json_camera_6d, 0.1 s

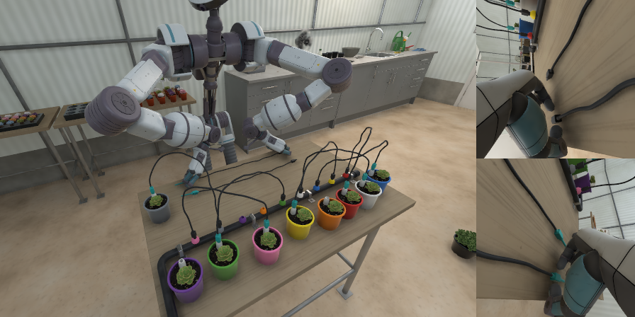R -244 107 1009, -60 69 40, 7 54 -84, 18, tips 24 31 133, 25 85 135, 9 54 93. L 242 -39 1208, 44 27 86, -81 -30 51, 18, tips 24 -31 133, 25 -85 135, 9 -55 93. Base. Camera 637, -3 -84 -54
{"right": {"position": [-0.244, 0.107, 1.009], "rotation": [0.796, 0.478, 0.371, 0.065, 0.542, -0.838], "gripper": 0.018, "thumb": [0.024, 0.031, 0.133], "index": [0.025, 0.085, 0.135], "middle": [0.009, 0.054, 0.093]}, "left": {"position": [0.242, -0.039, 1.208], "rotation": [-0.398, 0.913, -0.087, -0.806, -0.303, 0.508], "gripper": 0.018, "thumb": [0.024, -0.031, 0.133], "index": [0.025, -0.085, 0.135], "middle": [0.009, -0.055, 0.093]}, "base": [0.000, 0.000, 0.000]}

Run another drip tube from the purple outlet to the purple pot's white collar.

{"right": {"position": [-0.244, 0.111, 1.012], "rotation": [0.801, 0.473, 0.367, 0.065, 0.541, -0.838], "gripper": 0.018, "thumb": [0.024, 0.032, 0.133], "index": [0.025, 0.085, 0.135], "middle": [0.008, 0.054, 0.093]}, "left": {"position": [0.242, -0.035, 1.211], "rotation": [-0.400, 0.912, -0.093, -0.809, -0.304, 0.503], "gripper": 0.019, "thumb": [0.024, -0.031, 0.134], "index": [0.025, -0.085, 0.135], "middle": [0.009, -0.055, 0.092]}, "base": [0.000, 0.000, 0.000]}
